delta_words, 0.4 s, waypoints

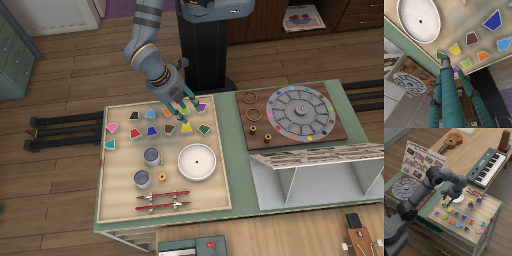R -64 757 502, 32 95 3, -94 32 -9, 56. Base. Camera 880, -6 87 50, 100 7 0

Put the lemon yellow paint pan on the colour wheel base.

R left 3 down 74 near 3 tipaway 0
